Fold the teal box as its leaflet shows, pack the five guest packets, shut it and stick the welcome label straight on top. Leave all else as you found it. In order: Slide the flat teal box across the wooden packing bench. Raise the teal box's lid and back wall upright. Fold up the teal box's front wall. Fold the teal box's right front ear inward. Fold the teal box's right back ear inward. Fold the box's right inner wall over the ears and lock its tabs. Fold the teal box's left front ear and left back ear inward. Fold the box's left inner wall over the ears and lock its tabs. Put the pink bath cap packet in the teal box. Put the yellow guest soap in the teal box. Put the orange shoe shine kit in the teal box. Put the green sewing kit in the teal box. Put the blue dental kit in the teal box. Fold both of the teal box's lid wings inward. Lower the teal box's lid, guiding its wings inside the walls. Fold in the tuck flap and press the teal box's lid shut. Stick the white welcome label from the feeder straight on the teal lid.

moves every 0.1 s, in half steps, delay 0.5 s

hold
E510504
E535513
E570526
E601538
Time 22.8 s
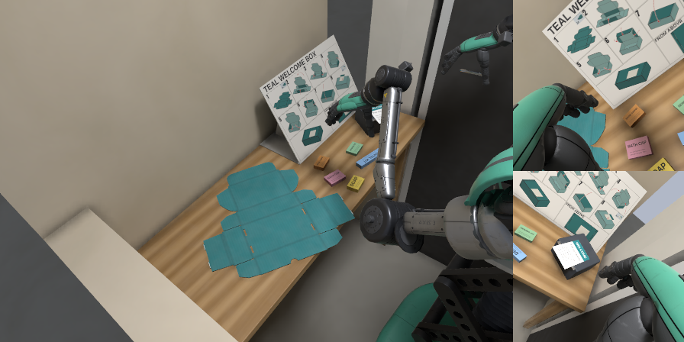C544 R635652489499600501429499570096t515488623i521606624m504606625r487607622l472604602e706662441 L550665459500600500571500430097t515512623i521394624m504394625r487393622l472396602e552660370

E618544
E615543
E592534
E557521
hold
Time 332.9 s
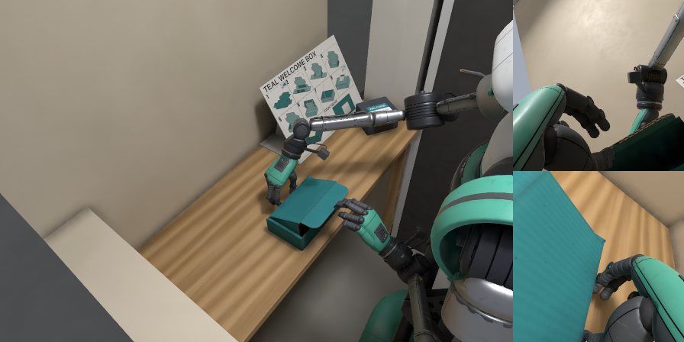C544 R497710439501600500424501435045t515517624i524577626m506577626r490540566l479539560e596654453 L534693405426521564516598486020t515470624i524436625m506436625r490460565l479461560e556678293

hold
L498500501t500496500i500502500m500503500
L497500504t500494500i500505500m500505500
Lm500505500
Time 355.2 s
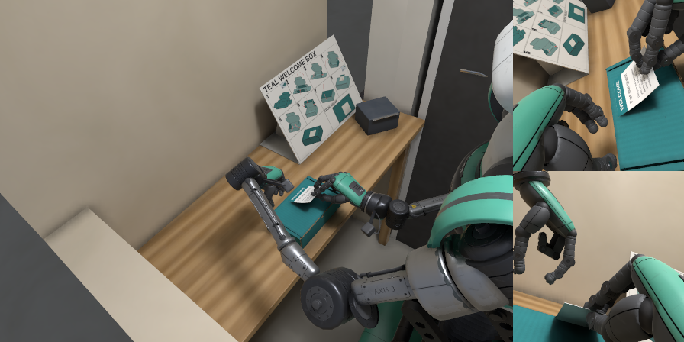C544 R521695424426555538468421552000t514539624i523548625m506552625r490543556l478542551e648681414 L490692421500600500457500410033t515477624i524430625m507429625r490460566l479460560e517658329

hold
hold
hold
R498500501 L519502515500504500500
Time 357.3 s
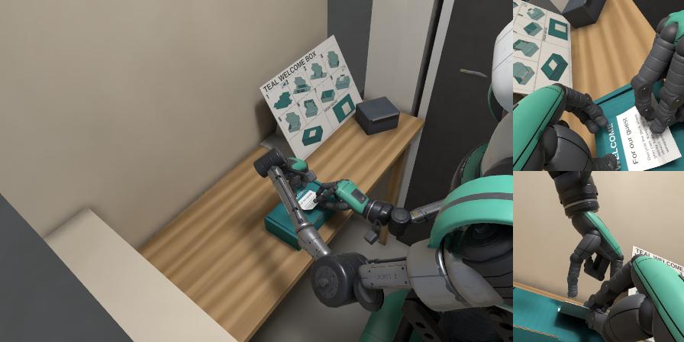C544 R521699423426555537467421552000t515540624i524549625m507552625r490543556l478542551e648681414 L507700435500600500448500414033t515477624i524430625m507429625r490460566l479460560e523660339

R502500499t501498500i501507502m500504500
R511500490t501491500i500514501m500509500r500500503l500498503 L500504500i500499500
R520498481t501490500r500499503 Lm499498500
R527496473t501491499i500511500r500498507l501498506
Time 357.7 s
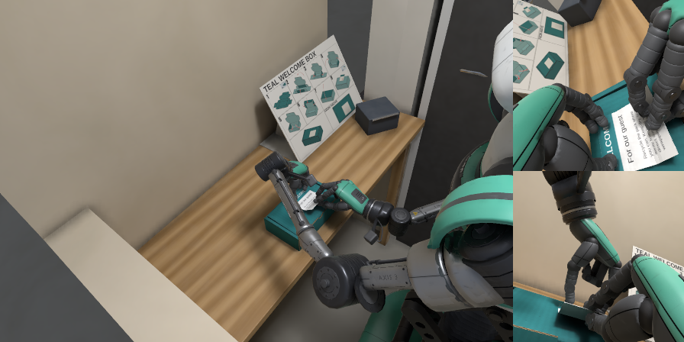C544 R521699423426555537467421552000t514538624i523549625m507552625r490543556l478542551e648681414 L508703435499600500448500415033t515477624i524430625m507429625r490460566l479460560e524661339

R532496475t500494499i500503499r500499504l501500504
R543488479496500495500l501500502 Lt499500500
R556480488491500491500r500500502l500500502 L502500499
R564472508491498487500t500500501 L506484495m501500501
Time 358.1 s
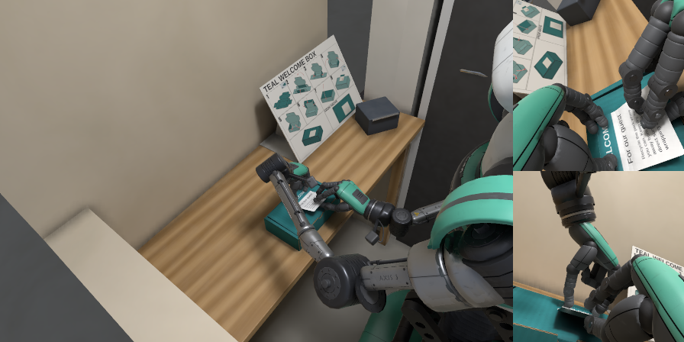C544 R523699422426556537467421552011t515532624i523557627m507559625r490542557l478541552e648681414 L508704435499600500448500415033t516478624i524430625m507430625r490460566l479460560e524661339

R566468530497496484500t500501501r500500502 L514468487m501501501
R555466558503492483500t500502501r500500502l500500502 L526472476
R542470577507490483500t500503500r500500502 L534494470
R531472590511490481500t500503500e541456583 L529520477499500498500
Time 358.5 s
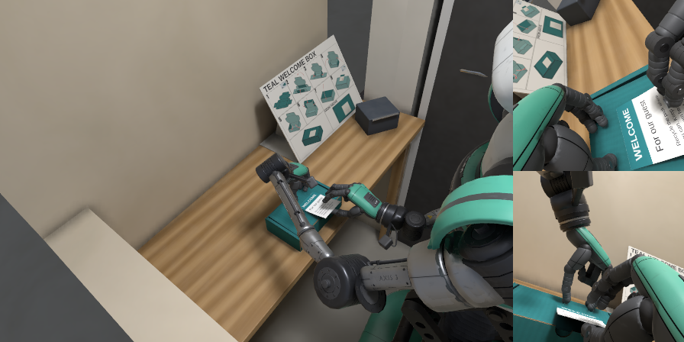C544 R530698417427558536465423553023t515525623i523562626m507562625r490541562l479540556e654680413 L508704435499600500448500415034t516477624i524429625m506429625r490460566l479460560e524661339

R528472593511490481500r500499501l501499501 L513532489
R529472595512488483500t500502500 L503526496
R529474591512488483500 L502508499
R527476582510490484500 L507482492
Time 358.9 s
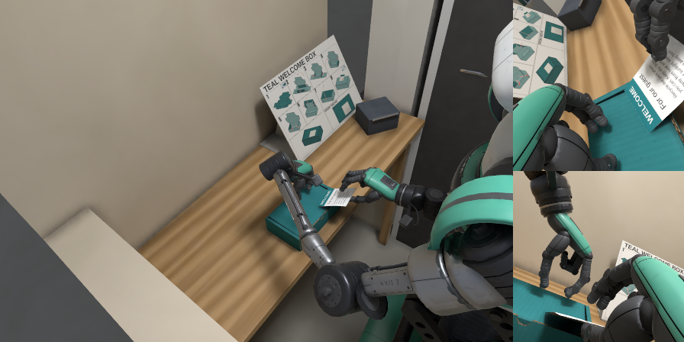C544 R543691427433567532453428552021t515526625i523562626m507562625r490541565l478540559e670671421 L513700430499600500448500415034t515477624i524429625m507429626r490460566l479460560e524664334

R523480569509492487500e515424575 L515468486m500499500
R513486540 L525472474
R505494515503498496500 L534494470
L528520475
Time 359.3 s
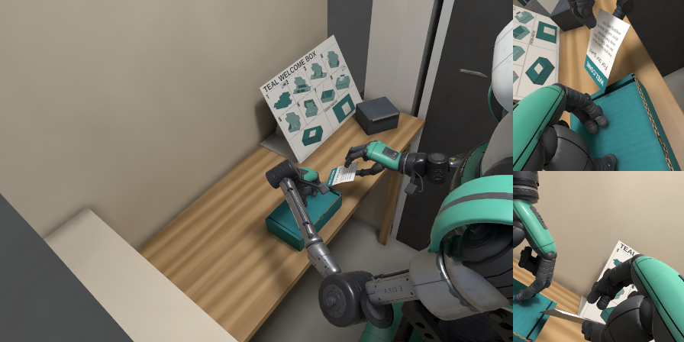C544 R549686446439572533441431542019t515529624i523562626m507562625r490540566l479539560e677659440 L514705429500600500448500415033t515477624i524429625m507430625r490460566l479460560e526665332

Rt499500500 L514532487
L503526496
L500506500
L499478503
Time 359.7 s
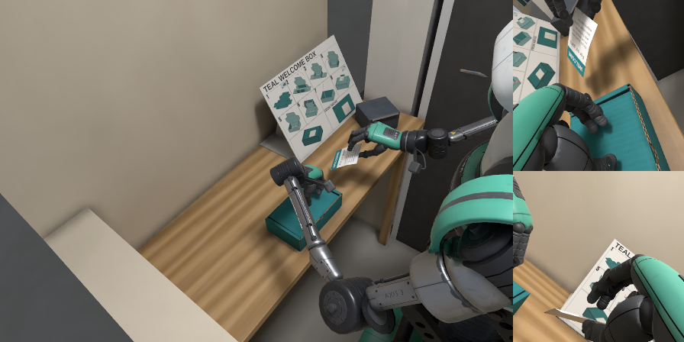C544 R553684455442575533435433537018t515529624i523562626m507562625r490540566l479539560e679649450 L518700426499600500448500415034t515477624i524429625m507429625r490460566l479460560e526666329

L494456501
L481440498500498500500
L468438494
L444448485500494500500
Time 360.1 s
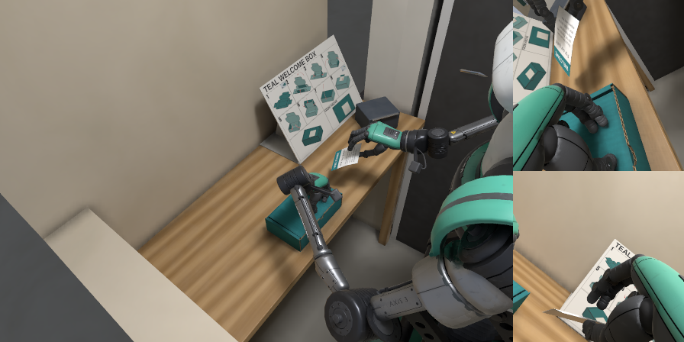C544 R553684455442575533435434536018t515529624i523562626m507562625r490540566l479539560e679648450 L521705423500600500448500415034t515477624i524429625m507430625r490460566l479460560e528668325

L422458478500492500500
L410468471500490500500
Rt501500500 L407470470500490500500
L410470471500490500500
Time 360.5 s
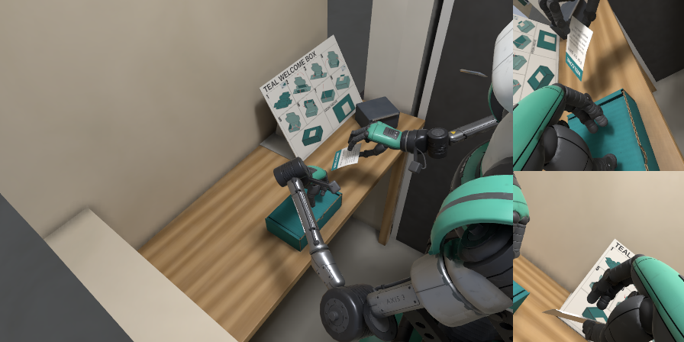C544 R553684455442575533435434536018t515529624i523562626m507562625r490540566l479539560e679648450 L519696423500600500448500414034t515477624i524429625m507429625r490460566l479460560e526667326

L413470472500490500500
L423474475500492500500
L435478481500492500500
Rt500499500 L463488489
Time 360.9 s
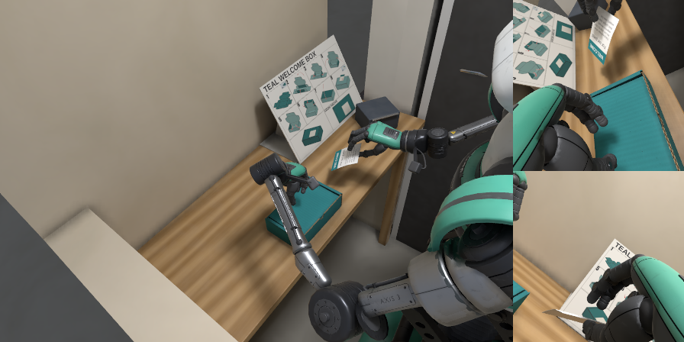C544 R553684455442575533435434536018t515529624i523562626m507562625r490540566l479539560e679648450 L503688418500600500453500412034t515477624i524429625m507429625r490460566l479460560e520662325

L487494495
hold
hold
hold
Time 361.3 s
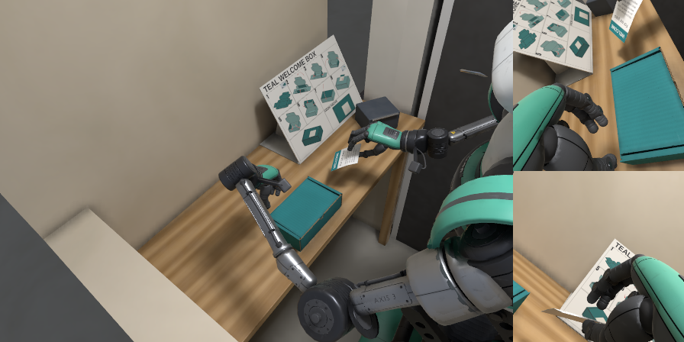C544 R553684455442575533435434536018t515529624i523562626m507562625r490540566l479539560e679648450 L487683413500600500459500409034t515477624i524429625m507429625r490460566l479460560e515657324

hold
R482484486499506503500t500501500 L502504504500502500500
R464472473498514505500 L506508508500504500500
R444480454497522508500 L508514512500504500500
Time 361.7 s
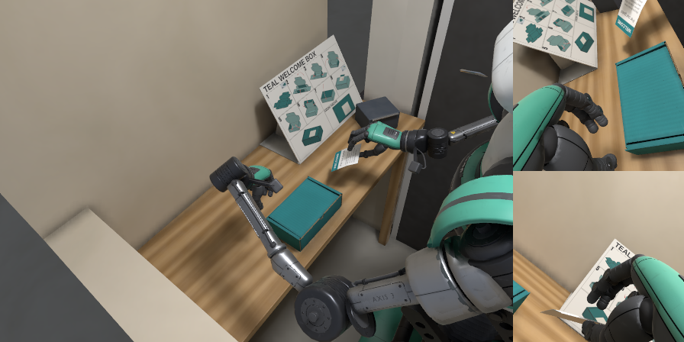C544 R553684455442575533435434536019t515528624i523562626m507562625r490540566l479539560e679648450 L483681412500600500460500408034t515477624i524429625m507429625r490460566l479460560e514655324

R432500440495524509500 L508516512500504500500
R427510433495524509500 L509518513500506500500
R431510436495522509500e408578414 L512518514500508500500
R438510441497518508500 L512520516500508500500
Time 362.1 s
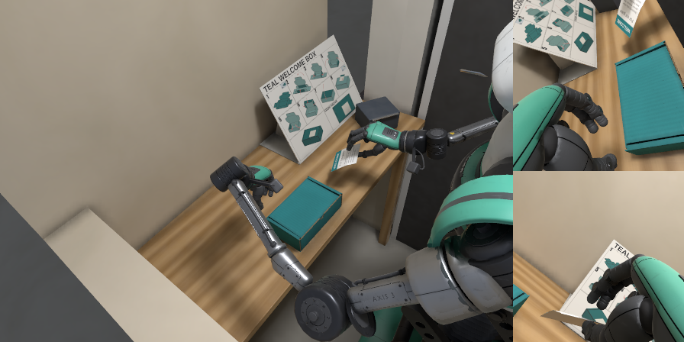C544 R549681453443574535438433539019t515529624i523562626m507562625r490540566l479539560e676654447 L484682413500600500459500409034t515477624i524429625m507429625r490460566l479460560e514655324

R443510448496516506500t499500500 L513522518500506500500
R445512451496516506500 L512520516501506502500
R446510453496516506500e427522447 L512516514500506500500
R448510454496514506500e424514473 L508514512500506500500
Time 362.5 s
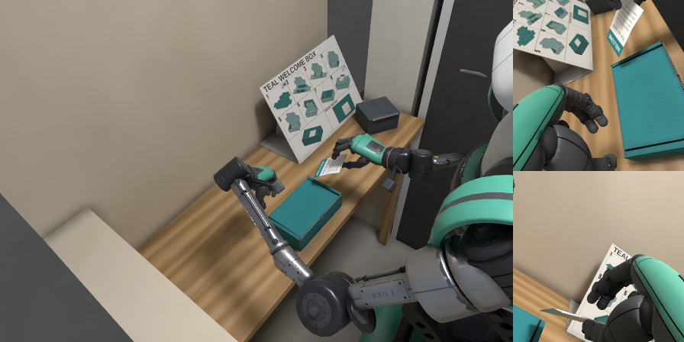C544 R538681442445572542448431550018t515529624i523562626m507562625r490540566l479539560e663672433 L486685415500600500456500410034t515477624i524429625m507429625r490460566l479460560e515656326

R456508459498512505500t500499500e430508485 L506510508
R472504476499508503500e457502490 L503506505
R488502490
hold
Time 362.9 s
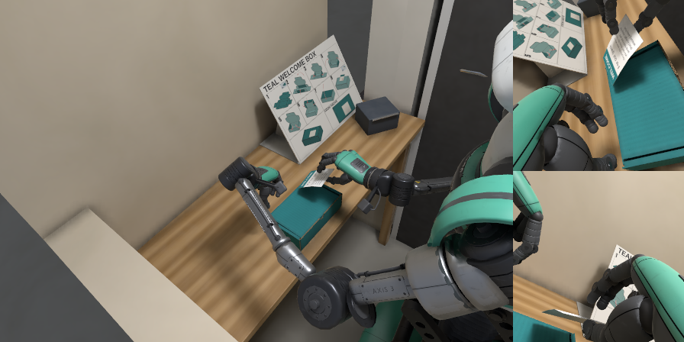C544 R526684432446570547458430557018t515529624i523562626m507562625r490540566l479539560e647681418 L488690418500600500452500412034t515477624i524429625m507429625r490460566l479460560e516656329

hold
L502500499
Rt501500500
L500500500
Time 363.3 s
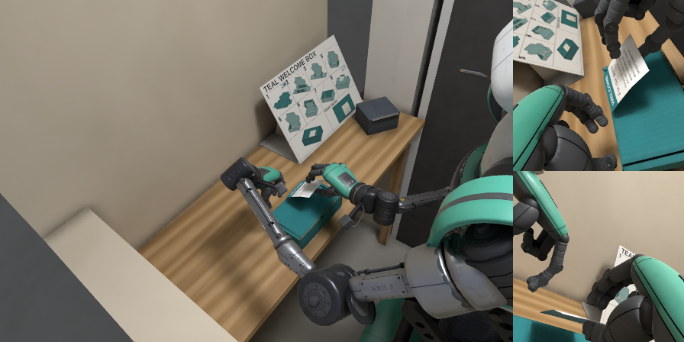C544 R518685425448569550464429561019t514528624i523562626m507562625r490540566l479539560e634683413 L489692420500600500450500413034t515477624i524429625m507429625r490460566l479460560e516656331

hold
hold
hold
Rt500501500
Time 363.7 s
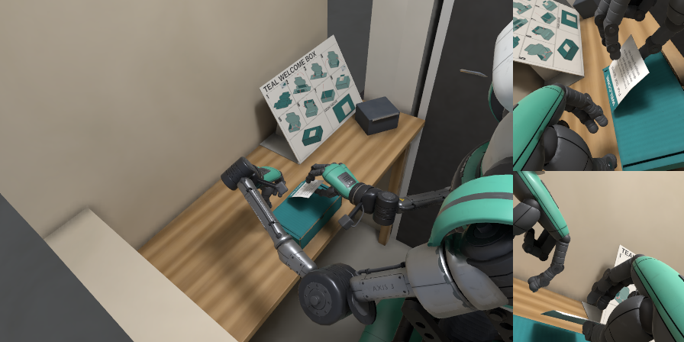C544 R518685425448569550464429561019t514528624i523562626m507562625r490540566l479539560e633683413 L489692420500600500450500413034t515477624i524429625m507429625r490460566l479460560e516656331

hold
hold
hold
hold
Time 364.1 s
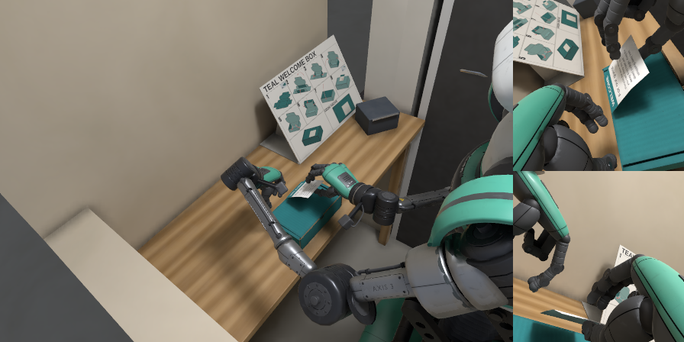C544 R518685425448569550464429561019t515528624i523562626m507562625r490540566l479539560e634683413 L489692420500600500450500413034t515477624i524429625m507429625r490460566l479460560e516656331

hold
R500510500500502500500
R500520500500504500500
R500526500500504500500
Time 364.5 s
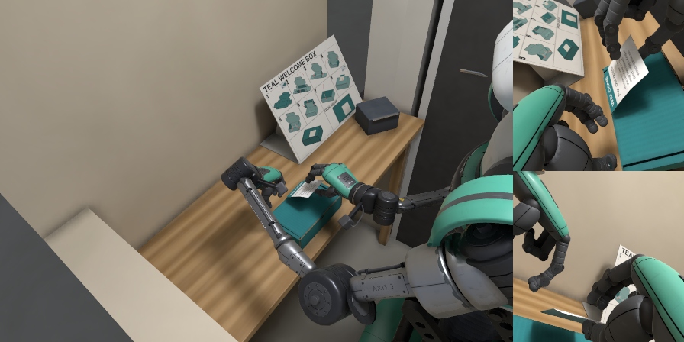C544 R518685425448569550464429561019t515529624i523562626m507562625r490540566l479539560e634683413 L489692420500600500450500413034t515477624i524429625m507429625r490460566l479460560e516656331

R500524500t499499500
R502522499500502500500
R502516499
R500510500
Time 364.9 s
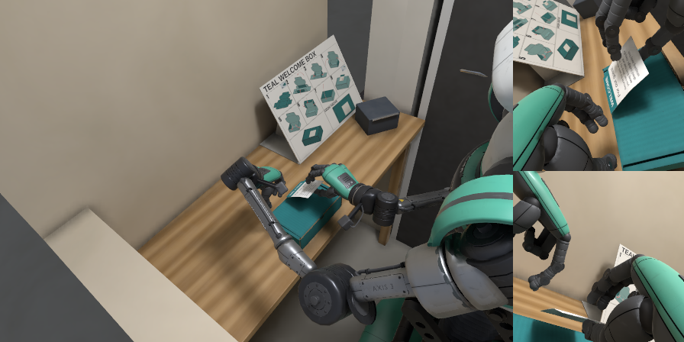C544 R518686426448569550465429561019t515529624i523562626m507562625r490540566l479539560e633683413 L489692420500600500450500413034t515477624i524429625m507429625r490460566l479460560e516656331

R500504500
R503510496
R508518494
R510524493
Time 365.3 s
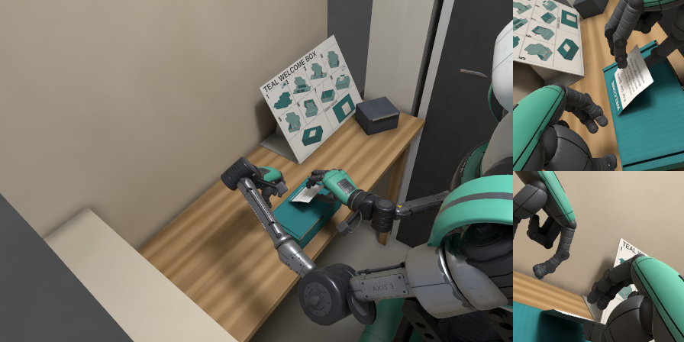C544 R518691426449569551466429562019t515528624i523562626m507562625r490540566l479539560e633683412 L489692420500600500450500413034t515477624i524429625m507429625r490460566l479460560e516656331

R508526494t501500500
R505526493
R506524495
R503516496t500501500
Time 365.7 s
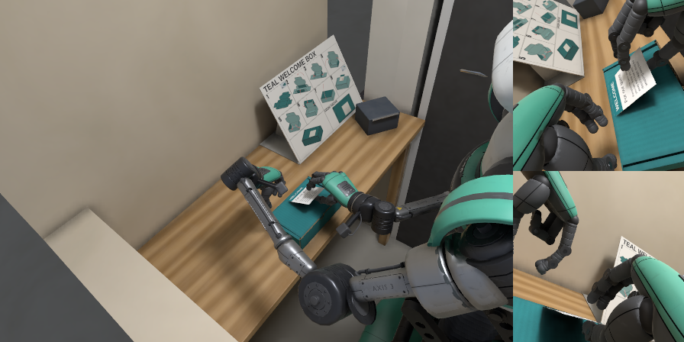C544 R519693425449569551466429562019t514528624i523562626m507562625r490540566l479539560e633683412 L489692420500600500450500413034t515477624i524429625m507429625r490460566l479460560e516656331

R502506499
hold
hold
hold
